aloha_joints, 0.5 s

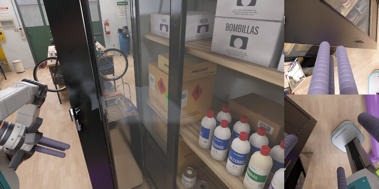R joints 160 10 13 74 132 108 155, 614 -242 1323, 0 0 -100, 0 -100 0, 116. L joints 157 14 67 82 -24 -137 104, 562 107 1477, 52 52 -68, 24 -85 -47, 16. Torso joints 754. Camera 969 -201 1889, -34 82 -46, 93 36 -5
[2.744, 0.242, 1.164, 1.423, -0.415, -2.385, 1.814, 0.13, 2.799, 0.179, 0.233, 1.291, 2.297, 1.880, 2.712, 1.00, 0.754]

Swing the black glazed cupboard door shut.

[2.660, 0.172, 1.142, 1.435, -0.775, -2.364, 1.852, 0.13, 2.800, 0.179, 0.234, 1.292, 2.297, 1.880, 2.712, 1.00, 0.754]
